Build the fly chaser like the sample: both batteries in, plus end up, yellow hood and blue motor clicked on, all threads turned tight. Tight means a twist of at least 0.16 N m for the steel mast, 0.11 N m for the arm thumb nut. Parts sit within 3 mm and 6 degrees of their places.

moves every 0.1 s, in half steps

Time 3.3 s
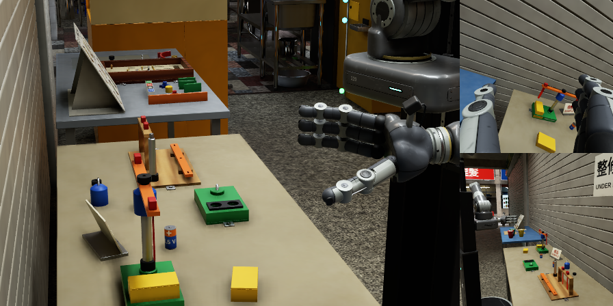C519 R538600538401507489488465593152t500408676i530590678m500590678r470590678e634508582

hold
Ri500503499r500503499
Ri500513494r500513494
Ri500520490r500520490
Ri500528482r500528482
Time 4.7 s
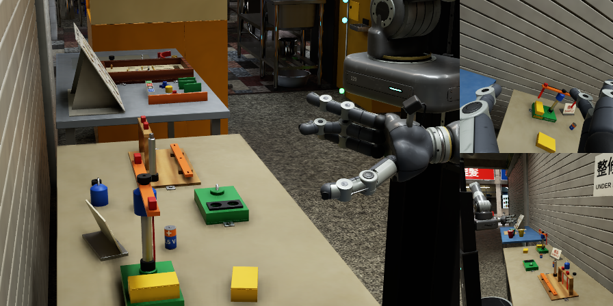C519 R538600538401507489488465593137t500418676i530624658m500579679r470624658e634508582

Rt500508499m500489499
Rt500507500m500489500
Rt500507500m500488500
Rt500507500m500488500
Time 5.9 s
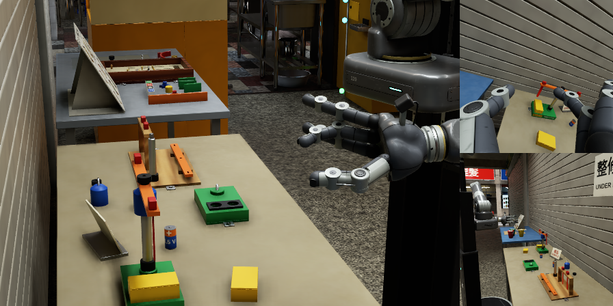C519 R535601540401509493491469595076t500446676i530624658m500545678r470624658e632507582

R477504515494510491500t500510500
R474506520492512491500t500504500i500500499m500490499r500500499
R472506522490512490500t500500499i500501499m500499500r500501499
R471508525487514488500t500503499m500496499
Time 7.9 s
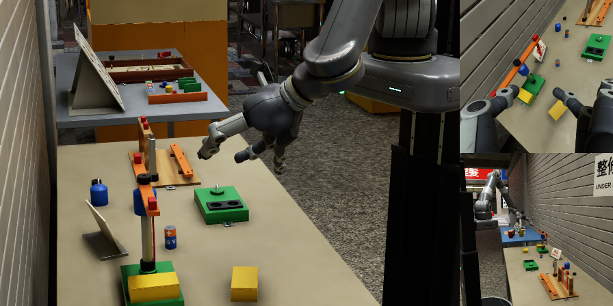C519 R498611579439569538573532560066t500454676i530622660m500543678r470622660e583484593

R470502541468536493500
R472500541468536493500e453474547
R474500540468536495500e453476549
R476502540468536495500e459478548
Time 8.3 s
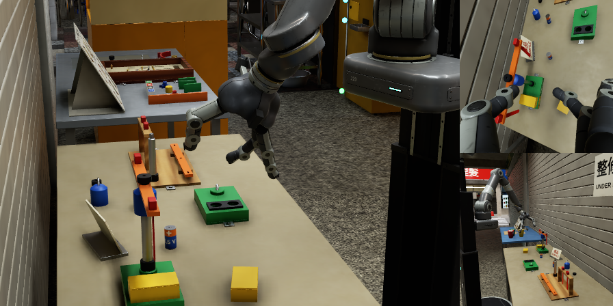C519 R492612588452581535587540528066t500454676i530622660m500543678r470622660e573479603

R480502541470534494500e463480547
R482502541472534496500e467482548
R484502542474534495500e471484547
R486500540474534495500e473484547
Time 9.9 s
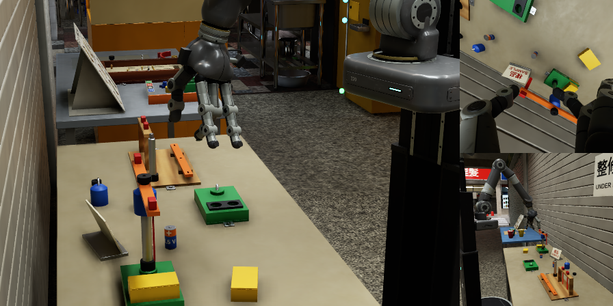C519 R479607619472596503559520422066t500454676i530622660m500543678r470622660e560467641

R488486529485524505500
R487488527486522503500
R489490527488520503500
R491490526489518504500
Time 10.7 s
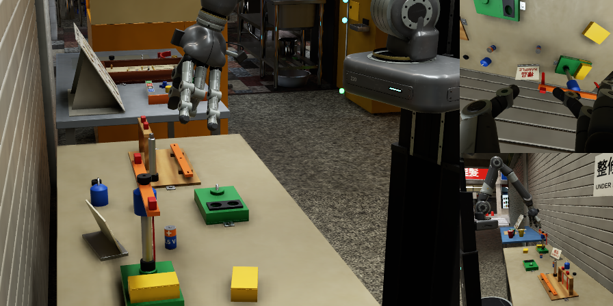C519 R475603630465594495532507406066t500454676i530622660m500543678r470622660e563464651

R496492517493512504500
R496494517492510502500
R497494513494510501500
R496494511497510503500
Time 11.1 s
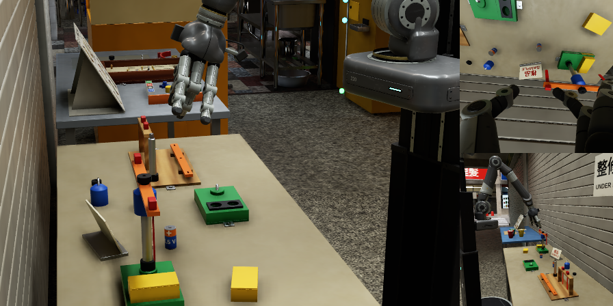C519 R474601633463593493523502403066t500454676i530622660m500543678r470622660e564464653

R496494511497508503500
R498496511496506501500
R498498509498504500500
R499498504
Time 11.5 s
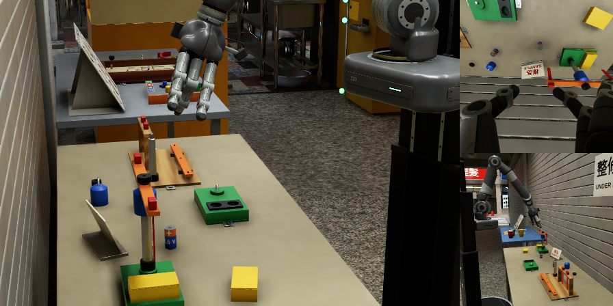C519 R473600635461592493518500402066t500454676i530622660m500543678r470622660e565463654

R500498502500502500500
hold
hold
hold
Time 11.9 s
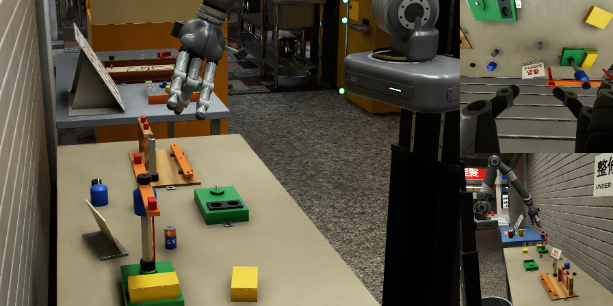C519 R473600636461592493518500402066t500454676i530622660m500543678r470622660e565463654

R497516497t500502500i500503497m500499500r500503497
R495536495500498500500t500503500m500496500
R491562494t500512498i500500499m500482497r500500499
R491584494498498500500t500503500i500503497m500496500r500503497
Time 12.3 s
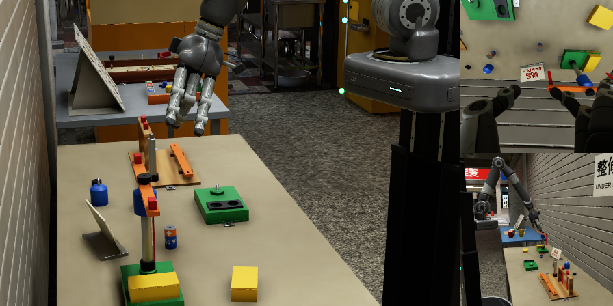C519 R472608635462592493518500402058t500457676i530620661m500538677r470620661e558466652

R490596492t500513498i500501499m500483497r500501499
R490600492500498502500t500497501i500505496m500507502r500505496
R490602490500496502500t500497501
R488602492
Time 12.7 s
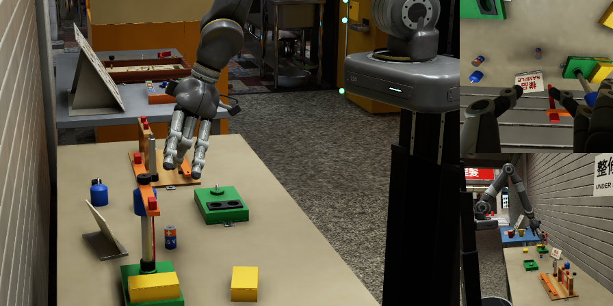C519 R469633632462592492520500402053t500460676i530622660m500537678r470622660e539477646

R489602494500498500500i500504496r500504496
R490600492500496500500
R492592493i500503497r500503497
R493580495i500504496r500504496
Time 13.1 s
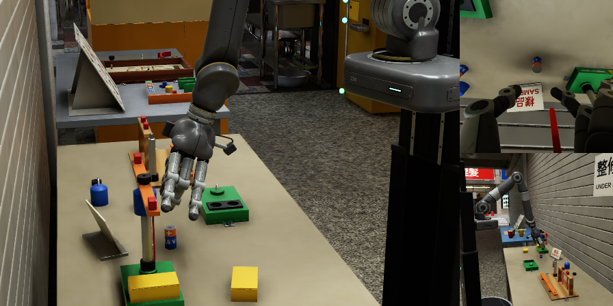C519 R467654631462592491522500402057t500459676i530621660m500539678r470621660e522493641

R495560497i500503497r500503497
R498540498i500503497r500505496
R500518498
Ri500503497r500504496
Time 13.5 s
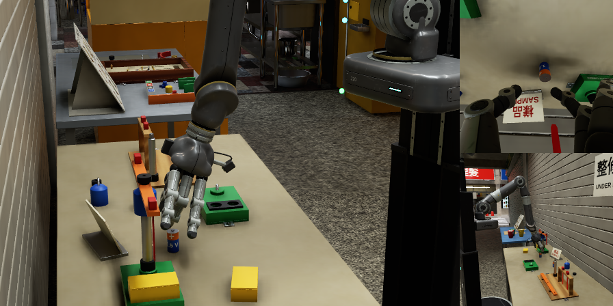C519 R467661631462592491522500402057t500459676i530620661m500539678r470625657e516501638

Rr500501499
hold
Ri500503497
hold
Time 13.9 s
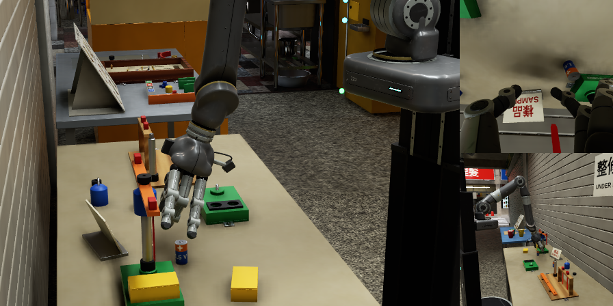C519 R467661631462592491522500402057t500459676i530619662m500539678r470625657e516501638

Ri500503497
R500498500i500503497
R503488493i500503497
R508480482i500503497
R516482462i500504496
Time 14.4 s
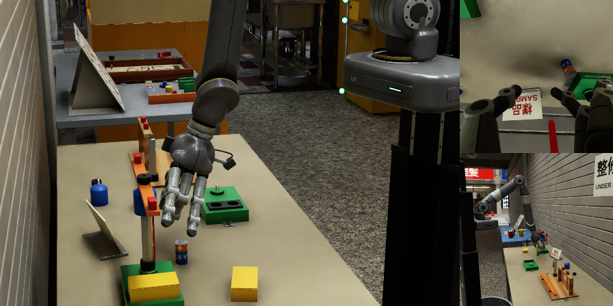C519 R468659629462592491522500403057t500459676i530616664m500539678r470625657e518499637

R521488446
R521500444i500506495
R518510451
R512518469
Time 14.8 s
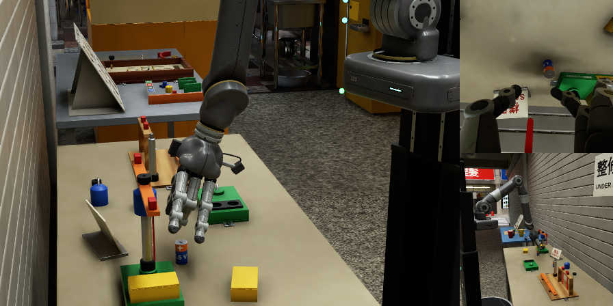C519 R472659618462592491522500402057t500459676i530617664m500539678r470625657e522499626

R505518485i500505496
R501510496i500505496
Ri500505496
Ri500505496
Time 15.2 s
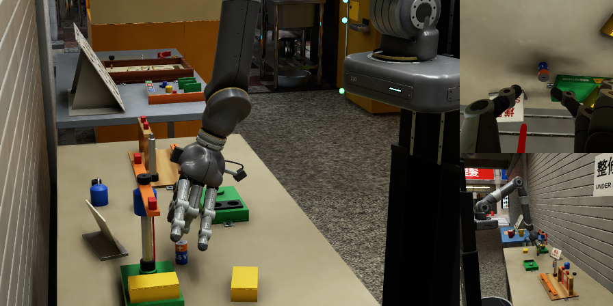C519 R473661616462592491522500402057t500459676i530622660m500539678r470625657e522501623

R500500500
R502498498
R504488491
R506482482i500502498
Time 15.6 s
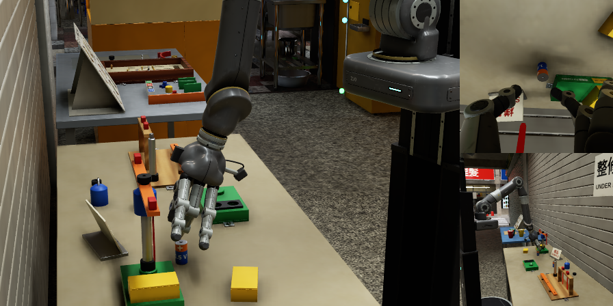C519 R473660615462592491522500403057t500459676i530623659m500539678r470625657e523500623

R508498482
R505516487
R503514493
Ri500503497
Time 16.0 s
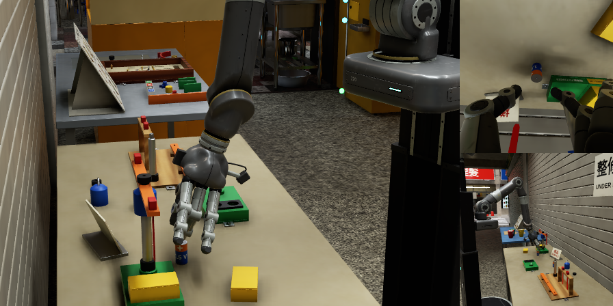C519 R474661612462592491522500402057t500459676i530623659m500539678r470625657e524501619

hold
R500500500
R498504498t500505500i500502498m500495500
R500514500
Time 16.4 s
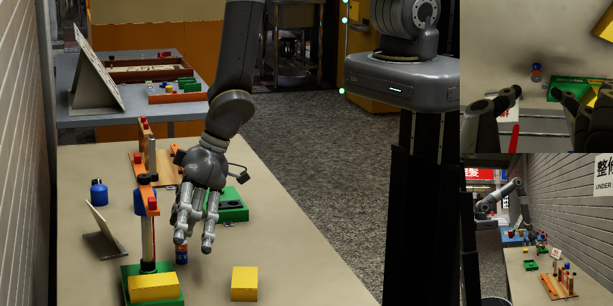C519 R474661612462592491522500402056t500459676i530622659m500538678r470625657e524501619

R502524502t500505500m500495500
R500534500t500506500m500495500
R500538500t500506500m500495500
R500530500t500506500m500495500e480526504
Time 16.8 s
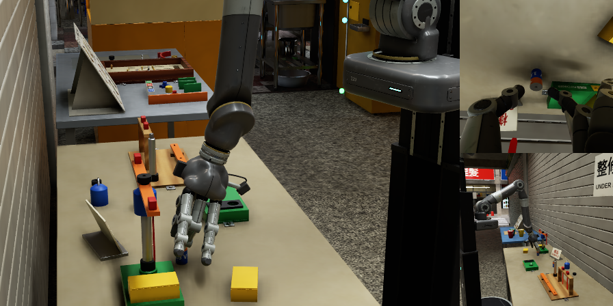C519 R474667612462592491522500402045t500464676i530622660m500533678r470625657e520508618

R500518500t500506500m500495500e485518507
R500510502t500506500m500495500e494510501
Rt500506500m500495500e498504498
Rt500506500m500495500
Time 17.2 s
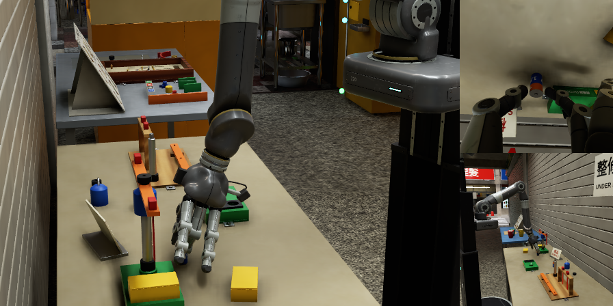C519 R474671612462592491522500402032t500471676i530622660m500527678r470625657e518510618

Rt500505500m500495500
Rt500505500m500495500
Rt500506500m500495500
Rt500501500m500499500
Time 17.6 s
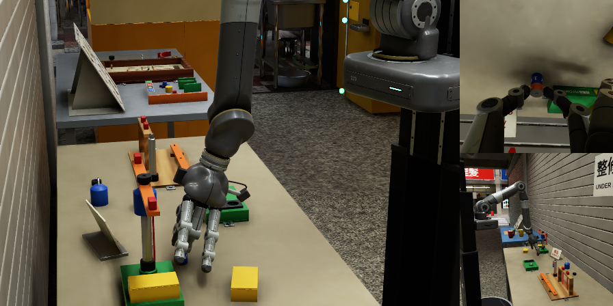C519 R474671612462592491522500402022t500477676i530622660m500522679r470625657e518510618

Rt500506498i500501499m500490497r500497503
Rt500510496i500498502m500482493r500493506
Rt500514494i500494505m500477490r500493506
Ri500492506r500492506
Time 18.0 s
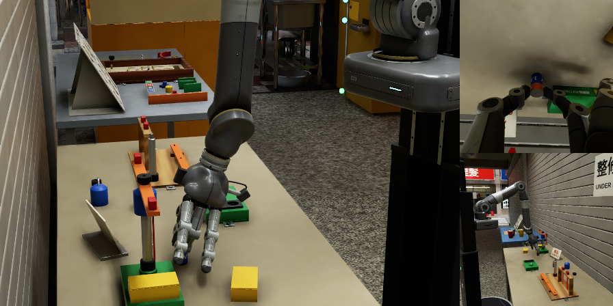C519 R474671612462592491522500402019t500478676i530619662m500520678r470620661e518510618

Rt500515495i500491507m500477491r500492506
R500494502i500493505r500492506
R501480506t500514495i500493504r500492505
R506466517500502500500i500496502r500492505
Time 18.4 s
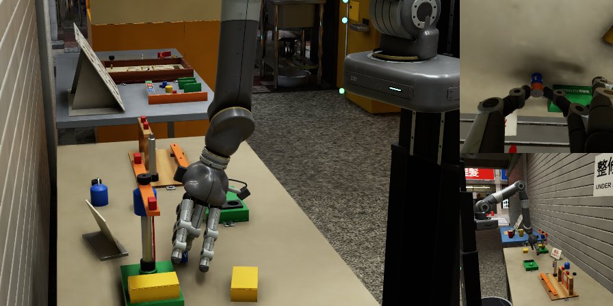C519 R474669612462592491522500402018t500479676i530609669m500520678r470611668e519508619

R513458542500506500500i500496503r500492505
R518456566500512500500i500493504r500492505
R522466583500514500500i500494504r500492504
R526476593500516498500i500501499r500495502
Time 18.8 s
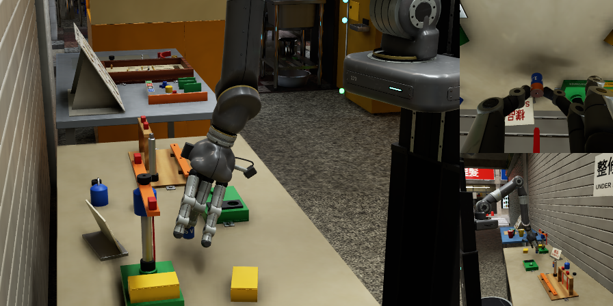C519 R478660625461592494515500401018t500479676i530601675m500520678r470601674e521499627

R526482595500516498500
R526484595500516500500r500496502
R526482595500516500500
R526482595500516500500
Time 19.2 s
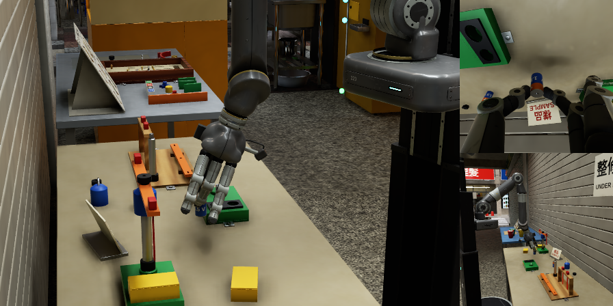C519 R484656647461592499502499400018t500479676i530603674m500520678r470596676e521494641

R528484594500516500500
R526490591502516500500
R523504579502514500500
R518516564500512500500e486518548
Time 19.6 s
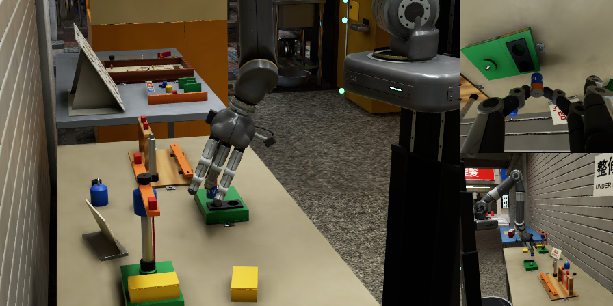C519 R490655666461592503491500400018t500479676i530603674m500520678r470595677e520493653

R510526539e478526533
R503528516e478528511
R500516502e487518499
Re497506497
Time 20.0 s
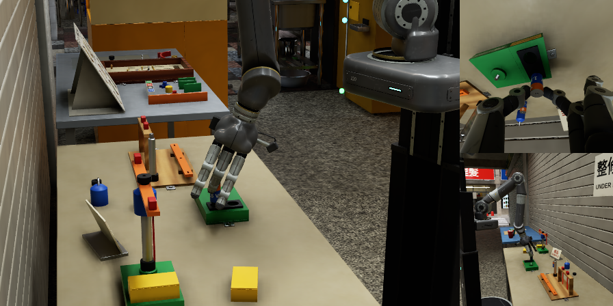C519 R491660671461592504488499401018t500479676i530603674m500520678r470595677e517498658

hold
R502500500500502500500
R500500500
hold
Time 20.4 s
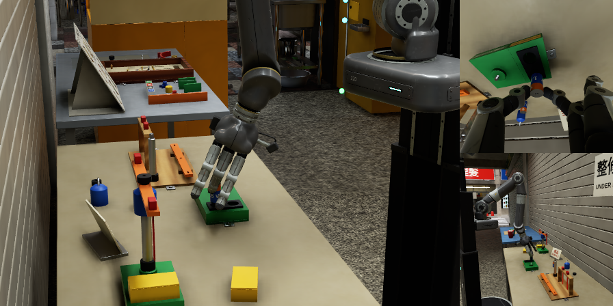C519 R491660671461592505487500401018t500479676i530603674m500520678r470595677e516498657

hold
R502504502
R503508503
R501512504
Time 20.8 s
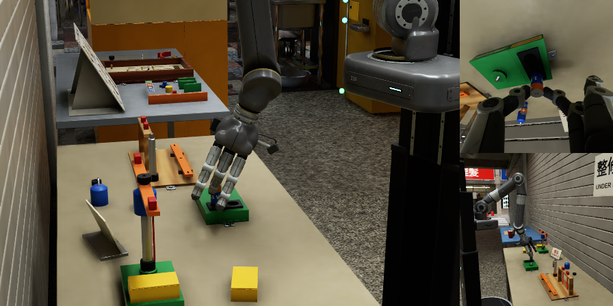C519 R492661672461592505487500401018t500479676i530603674m500520678r470595677e516499658

R500514502
R500516498
R500520498
R500522500
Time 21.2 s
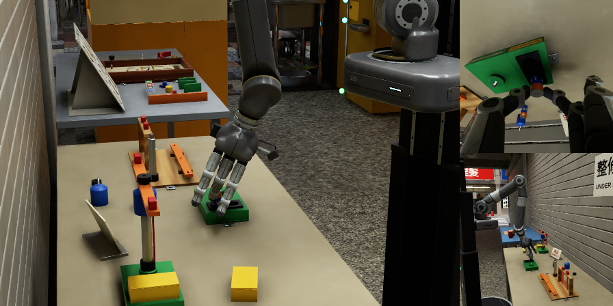C519 R492665672461592505487500401018t500479676i530603674m500520678r470595677e513503658

R500522500
R500518500
R500514500
hold
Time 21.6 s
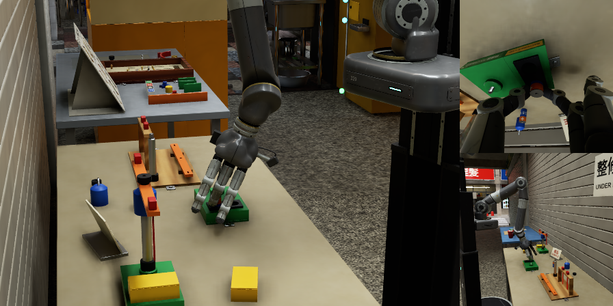C519 R492669672461592505487499401018t500479676i530603674m500520678r470595677e510507657

hold
Rm500478491
R500504500t500506498i500502499m500489497
R500506500t500499500i500501500m500500501
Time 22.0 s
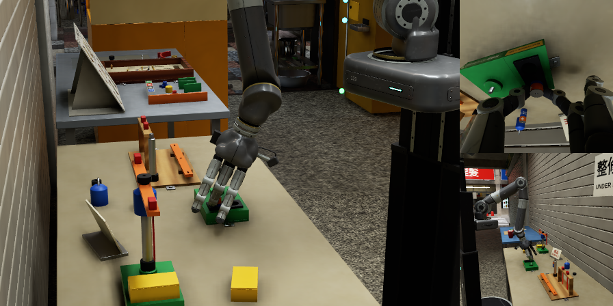C519 R492669672461592504487499401019t500478676i530603674m500520678r470595677e510507658

Rt500498500m500502500
Rt500498500m500503500
Rt500498499i500499501m500505500
Rt500492499i500507496m500511501r500510495
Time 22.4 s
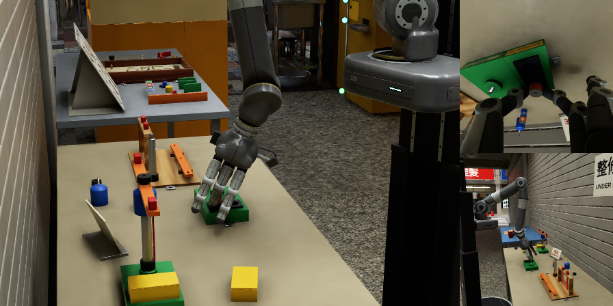C519 R491669672461592504487499401023t500474676i530603673m500521676r470595677e510507658

Rt500490499i500513491m500513501r500517491
Rt500492500i500515489m500515502r500522486
Rt500496500i500509493m500514502r500519487
R500500500t500496500i500510492m500513502
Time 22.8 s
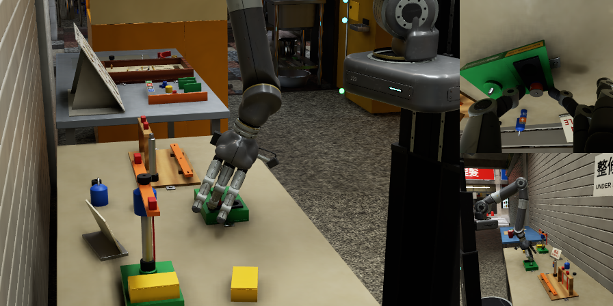C519 R492669672461592504487499401046t500466675i530617664m500535678r470618662e510508658

R500482500t500492500i500508493r500508493e511480504
R496462501m500503500r500504496e524462505
R470452511r500503497e532452507
R443454520500502500500i500505496e532454516
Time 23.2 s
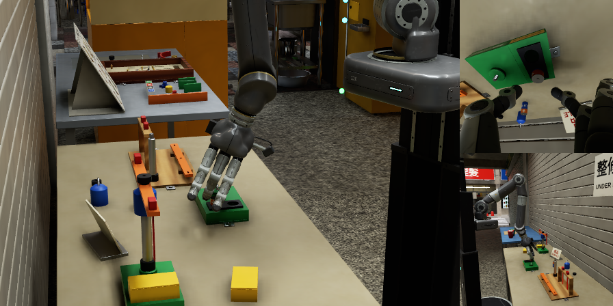C519 R487661674461592505487500401057t500459675i530620661m500540678r470620661e514501659

R420466527500504500500i500505496e523472522
R408480530r500505496e510490527
R404488531500502500500i500501499e500504531
R405490533500504500500e495510532
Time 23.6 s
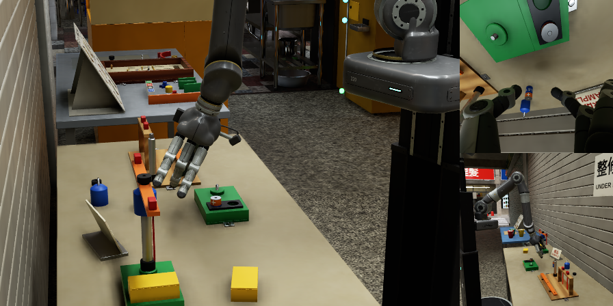C519 R470657679461592506485500401058t500459675i530624658m500540678r470624658e517497664

R407494532500504500500r500501499e491516533
R407496532500504500500e489522533
R416504526e484530530
R431514523500502502500i500502498e481534525
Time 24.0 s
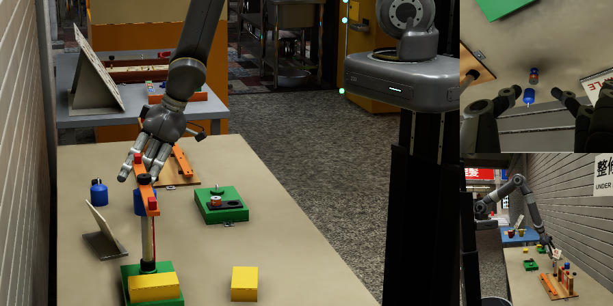C519 R449657686462592507482500402058t500459675i530623658m500540678r470625657e514502672

R456522516500502502500
R478524505
R492516502
hold
